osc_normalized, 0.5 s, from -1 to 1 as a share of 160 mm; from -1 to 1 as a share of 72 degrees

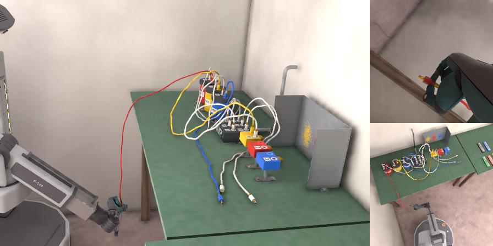R 499 306 299, 48 88 -7, -88 47 -8, 0, tips 18 36 104, 19 58 104, 7 33 71, -8 29 64, -17 31 57. Base. Camera 1000 -1480 1518, -11 92 -38, 99 14 5

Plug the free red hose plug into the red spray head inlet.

[0.145, -0.567, 0.267, 0.007, 0.079, -0.100, 1.00, 0.000, 0.000, 0.000, 0.000, 0.000, 0.000, 0.000, 0.000, 0.000, 0.000, 0.000, 0.000, 0.000, 0.000, 0.000, 0.000, 0.000, 0.000]
